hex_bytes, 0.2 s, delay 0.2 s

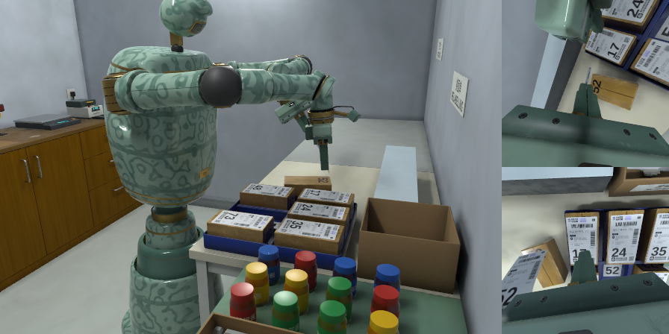R 193 313 1006, 9 100 -1, -17 0 -99, 0. L 176 256 1138, 50 82 -28, -83 55 12, 0. Base. Camera 475, -1 30 95, 100 2 0

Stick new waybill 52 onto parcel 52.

800800800800800800FFE800800800800800800FFC803803813
